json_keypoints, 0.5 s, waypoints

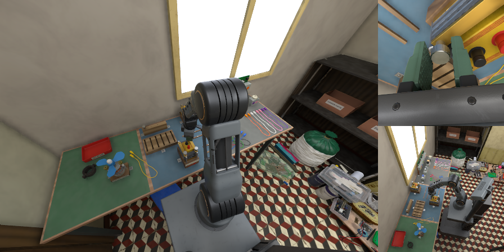R 425 -59 153, 0 0 -100, -83 55 0, 26. Base. Camera 12 134 763, 61 -27 -75, -41 -91 0
{"arm": {"points": [425.2, -59.4, 272.9, 444.3, -72.1, 152.9, 405.8, -46.7, 153.0]}, "base": [0.0, 0.0, 0.000]}

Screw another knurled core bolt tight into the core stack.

{"arm": {"points": [426.0, -59.0, 272.8, 444.4, -46.6, 152.6, 405.9, -72.1, 153.0]}}
